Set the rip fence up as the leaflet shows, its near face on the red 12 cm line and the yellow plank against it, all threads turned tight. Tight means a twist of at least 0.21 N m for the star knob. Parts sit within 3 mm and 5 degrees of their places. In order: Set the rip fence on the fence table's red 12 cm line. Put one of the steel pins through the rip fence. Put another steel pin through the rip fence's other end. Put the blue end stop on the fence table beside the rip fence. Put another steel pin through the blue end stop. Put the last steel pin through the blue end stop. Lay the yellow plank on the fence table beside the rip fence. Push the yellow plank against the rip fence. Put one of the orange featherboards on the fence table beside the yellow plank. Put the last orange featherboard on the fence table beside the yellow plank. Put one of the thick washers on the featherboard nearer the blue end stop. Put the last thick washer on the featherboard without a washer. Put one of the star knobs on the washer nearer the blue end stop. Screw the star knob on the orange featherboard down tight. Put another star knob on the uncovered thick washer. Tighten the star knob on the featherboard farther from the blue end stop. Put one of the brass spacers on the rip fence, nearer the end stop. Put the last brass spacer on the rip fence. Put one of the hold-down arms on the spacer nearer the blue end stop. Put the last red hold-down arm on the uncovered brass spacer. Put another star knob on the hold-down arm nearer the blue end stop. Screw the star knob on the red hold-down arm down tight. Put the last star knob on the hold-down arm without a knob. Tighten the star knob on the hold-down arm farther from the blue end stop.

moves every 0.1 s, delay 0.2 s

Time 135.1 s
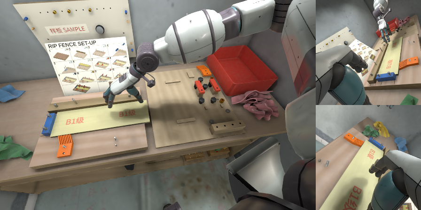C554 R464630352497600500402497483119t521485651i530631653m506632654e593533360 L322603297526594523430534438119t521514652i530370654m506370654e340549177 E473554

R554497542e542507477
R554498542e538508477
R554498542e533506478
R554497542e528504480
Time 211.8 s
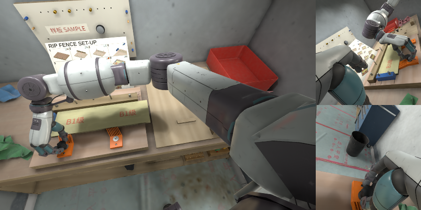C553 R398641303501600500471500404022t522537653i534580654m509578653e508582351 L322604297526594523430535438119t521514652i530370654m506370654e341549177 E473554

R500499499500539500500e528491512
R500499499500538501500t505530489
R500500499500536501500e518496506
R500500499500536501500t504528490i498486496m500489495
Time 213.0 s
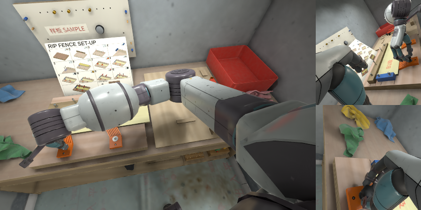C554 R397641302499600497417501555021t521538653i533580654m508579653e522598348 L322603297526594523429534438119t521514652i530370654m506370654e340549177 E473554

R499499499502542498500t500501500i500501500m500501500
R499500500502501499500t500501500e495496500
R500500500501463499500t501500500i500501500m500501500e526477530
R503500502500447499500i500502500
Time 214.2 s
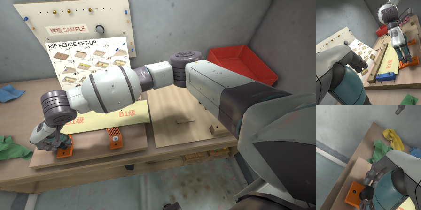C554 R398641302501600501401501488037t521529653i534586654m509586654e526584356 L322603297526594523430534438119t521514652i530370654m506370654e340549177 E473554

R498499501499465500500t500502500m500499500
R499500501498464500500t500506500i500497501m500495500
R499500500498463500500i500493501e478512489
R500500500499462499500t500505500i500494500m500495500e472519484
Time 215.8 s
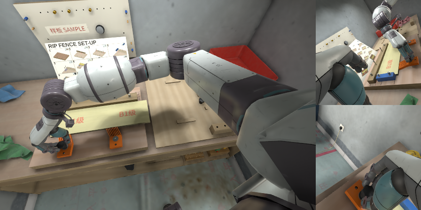C554 R398641303501600500412501452021t520537653i534579655m509579654e523576358 L322603297526594523430534438119t521514652i530370654m506370654e340549177 E473554

R501501499500536500500t503517495i498490497
R500501499501539500500t503516495i498491497e496526488
R500501499501544500500m500494498
R500500499501548500500e478531479
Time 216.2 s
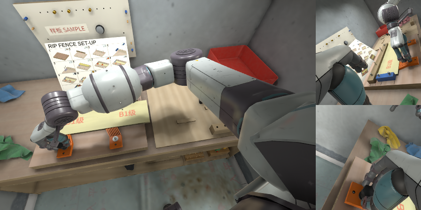C554 R398641303501600498400501502022t520537653i534579655m508579654e527582356 L322603297526594523430534438119t521514652i530370654m506370654e340549177 E473554

R500500499501551499500t503519494i498490497m500493497
R499500499502554499500t503515496i498491498m500494498e457530468
R499500499502556499500t501505499i500497500m500498500
R499500499502549498500t500501500i500501500m500501500e456524463
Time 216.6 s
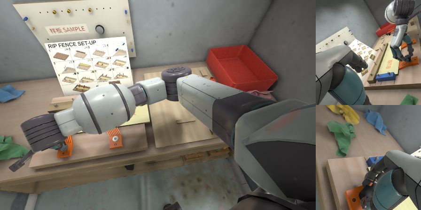C554 R397641302499600497427501568022t521537653i534579655m509579654e519595348 L322603297526594523429534438119t521514652i530370654m506370654e340549177 E473554

R500500499501510498500t500500499
R500501500501468499500i500502500m500501500e522480524
R502501502501448499500t500499500m500501500
R503500502500444499500t500498500i500503500m500503500e542468535
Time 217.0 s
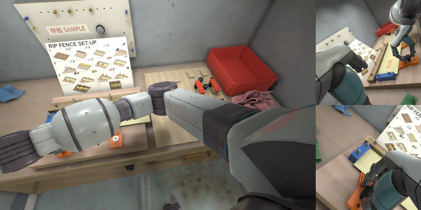C553 R397641303499600499457501590026t521535653i534580655m508581654e506604337 L322603297526594523430535438119t521514652i530370654m506370654e341549177 E473554

R502500501499446500500t500495500i500506500m500506500e539467531
R500499500498448501500t500496500m500504500
R500500500498453500500
R500499501498458500500e510468516
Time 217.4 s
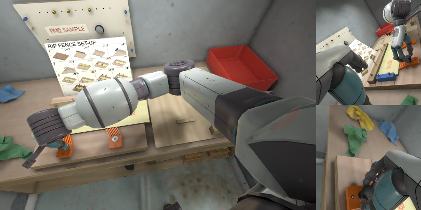C554 R398641302501600501405501532034t521531653i534585655m508585654e521590351 L322603297526594523429534438119t521514652i530370654m506370654e340549177 E473554

R500500502498462500500
R500500502498464500500i499499499e494465510
R499500501498466500500
R498498501498467500500m501500500
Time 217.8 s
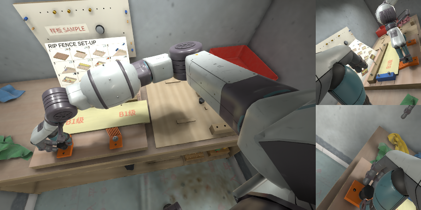C554 R398642303501600501404501472037t521530653i534587655m508586654e526577358 L322603297526594523429534438119t521514652i530370654m506370654e340549177 E473554

R499501500498466499500
R499500500499464500500e481513491
R499499499499463500500e478530484
R499500499499460499500t501503500i500499500m500497500e471533479
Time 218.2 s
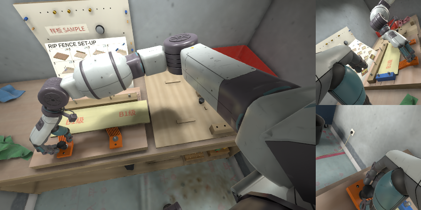C554 R398642303501600500429501429036t521529653i533586654m509586654e520571359 L322603297526594523429534438119t521514652i530370654m506370654e340549177 E473554

R499500499499455499500t501506500i500495500m500495500
R498498499500457499500i500492500
R499499498500474499500i500497500m500501500
R500500499500490499500t500503500i500503500m500502500
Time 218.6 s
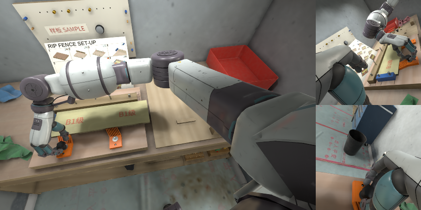C554 R397641303500600500483500402029t522533653i533583654m509583655e509581351 L322603297526594523429534438119t521514652i530370654m506370654e340549176 E473554

Rt500507498i500497499m499495498
Rt501517495i499490498m499489497
Rt502521493i499487497m499488496
R499500499500501500500t503525491i498487496m499487495
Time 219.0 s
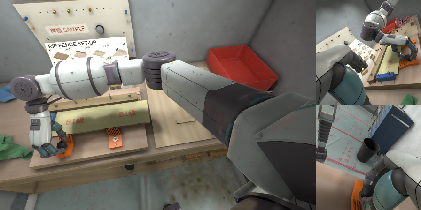C554 R397641303500600500498500400024t521537652i534581654m509582654e502580349 L322603297526594523429534438119t521514652i530370654m506370654e340549176 E473554

R500499499500516500500t503527491i498487496m499487495
R500499499500536500500t504530489i498485495m500486494e534503513
R500499499500545501500t503533487i498484495m500485494
R500499499500543501500t504535486i497482494m500484493
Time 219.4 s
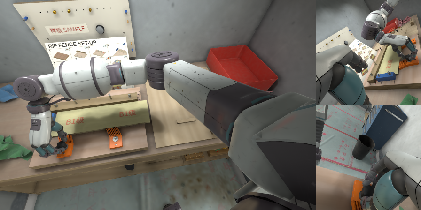C554 R398641303501600500482501402021t522538652i534579654m508579653e505580350 L322603297526594523430534438119t521514652i530370654m506370654e341549177 E473554

R500499499499539501500t503534487i497483495m499484494
R500499498499537501500t503532488i497484495e528504507
R500499499500537501500t503531488i497485495m499486494
R500500499500536501500t503528490i498487496m499487495e517510500
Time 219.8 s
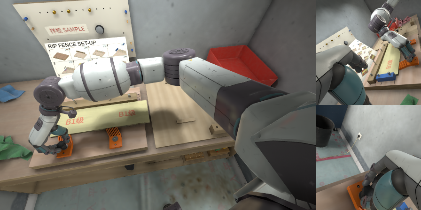C554 R397641303501600500428501431021t522538653i534579654m509579654e519581355 L322603297526594523430534438119t521514652i530370654m506370654e340549177 E473554

R500500499500536501500t503525492i498489497m500489496
R500500499500537500500t503523492m500490496
R499500499501538500500t503522493i498489497
R499500499501542500500t502521494i498490497
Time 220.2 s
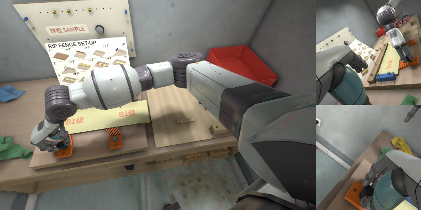C554 R398641303500600499402500478021t521537653i534579654m509579654e527585355 L322603297526594523429534438119t521514652i530370654m506370654e340549177 E473554

R499500499501547500500t502521494m500491497
R499500499501551500500
R499500499502554499500e461530468
R499500499502553499500t502512497i499495498m500495498
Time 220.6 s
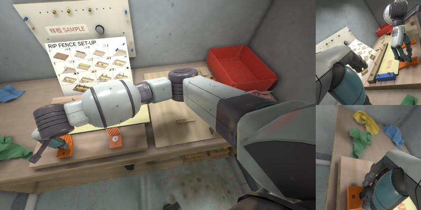C554 R397641302500600498409500542022t521537653i533579654m509579654e525597348 L322603297526594523429534438119t521514652i530370654m506370654e340549177 E473554

R499500499502547499500t500501500i500499500m500499500e458522465
R500500499501542498500t500499500i500501500m500501500e460511472
R500500499501515498500i500501500e480489499
R500501500502477498500t501500500i500501500e513474527
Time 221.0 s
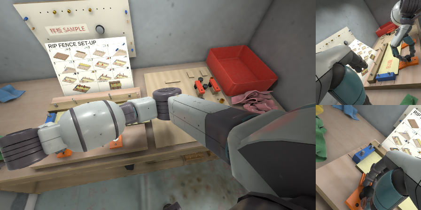C554 R397641302498600499453500589023t520536653i534579654m509580655e510610335 L322603297526594523429534438119t521514652i530370654m506370654e340549177 E473554

R502501501501453499500t501499500i500501500m500500499e536469540
R504501501500445499500t500496499i500504500m500503499
R503500501499445499500t500494500i500505500m500506500e542468534
R501499501498447500500t500496500i500504500m500504500
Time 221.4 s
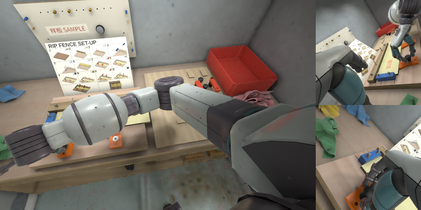C554 R397641302500600500431500572028t521534653i534581655m509582654e512602341 L322603297526594523430534438119t521514652i530370654m506370654e340549177 E473554

R500500501498450500500e526466524
R500501501498455500500i500501500
R500500502498460500500
R500500503498463500500e497465513
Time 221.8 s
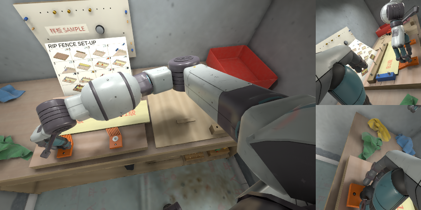C554 R398641302501600501400501505036t521529653i534586655m509587654e525588354 L322603297526594522430534438119t521514652i530370654m506370654e340549177 E473554

R500500502498464500500
R499499502499465500500
R499500501499466500500t500502500i500498500m500498500
R499500501499465500500t500506500i500495500m500495500
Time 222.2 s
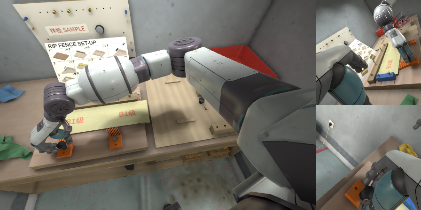C554 R398641302500600501412501452037t521529653i534586655m509587654e524574359 L322603297526594523429534438119t521514652i530370654m506370654e340549177 E473554

R499500500499464499500t500509500i500495500m500492500e477515488
R499500500499462499500t500504500i500495500m500496500e472530480
R499500499499456499500t500503500i500495500m500501500e462526476
R499501499500457499500t500507498i499496499m500497499
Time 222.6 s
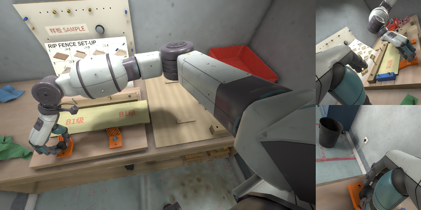C554 R397641303500600500448500415026t521535653i534581655m509581654e517576356 L322603297526594523429534438119t521514652i530370654m506370654e340549177 E473554

R499499499500489499500t502521494i498490497m499489496
R500500499500527498500t503534487i498484494m499484493
R502500500500543499500m499487495e537503513
R502500500500542501500t503534487i497484494m500487495
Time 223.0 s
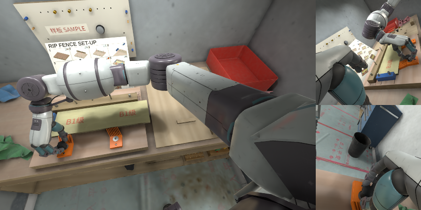C553 R398642303501600500476500403022t522536653i534579655m509578653e508582350 L322604297526594523430534438119t521514652i530370654m506370654e341549177 E473554

R501500499500540501500t504532488i497484495e531495512
R501500499500538500500t504530489i497485495e524489511
R501500500500535500500t504528490m499487495
R502500500500534500500t504525491i498487496m499489496
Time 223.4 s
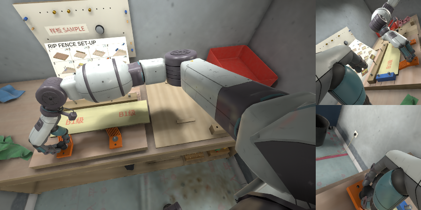C554 R397642303501600500424501435021t520537653i534579654m509579653e521582355 L322603297526594523429534438119t521514652i530370654m506370654e340549177 E473554

R502500499500536500500t504524492i498488496
R501501499500538500500t504523493i498488497m500490497
R500500499501539500500
R500500499501543500500t504522493
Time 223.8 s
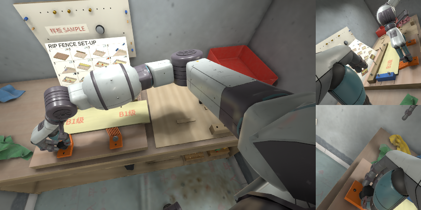C554 R398642303501600499402501483021t520537653i534579654m508579654e527583356 L322603297526594523430534438119t521514652i530370654m506370654e340549177 E473554

R500501499501548500500t503521494i498489497m500491497e480533478
R500501499501552499500t503520494i498490497
R499501499501554499500t503518495i498491497m500492497e458531467
R499501499502556498500t501508498i499496499m500496499
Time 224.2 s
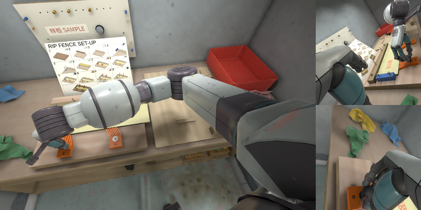C554 R397641302499600498412500547022t521537653i534579655m509579654e524596349 L322603297526594523429534438119t521514652i530370654m506370654e340549177 E473554

R499500499502555498500t500501500i500501500m500500501e450523459
R500500499502523498500t500500499m500501500e475503485
R500501499502479498500t501500500i500501500m500501500e513482520
R502502501501452499500t501500500i500501500m500500499
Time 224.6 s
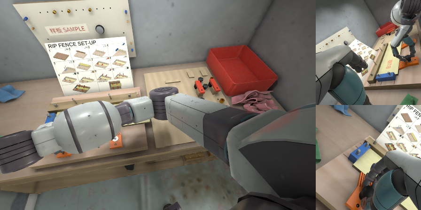C554 R397641302498600499468501595025t520535653i534580655m509580655e507608334 L322603297526594523429534438119t521514652i530370654m506370654e340549177 E473554

R503500502499445499500t500499500i500502500m500501499e544469538
R502500501499445499500t500495500i500506500m500505500
R500499500499447500500t500494500i500506500m500507500e534466529
R500501500498451500500t500496500i500504500m500504500
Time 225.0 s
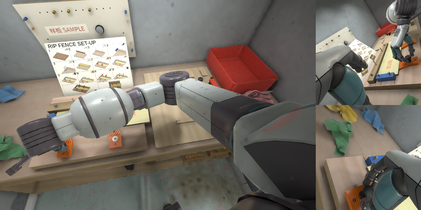C554 R397641302501600501416500555028t521534653i534582655m509582654e516599345 L322603297526594523429534438119t521514652i530370654m506370654e340549176 E473554

R500500502498457500500t500499500i500501500m500501500
R501500502498460500500i500499500m500499500e505469515
R501499502498463500500e496463514
R499499502498465500500
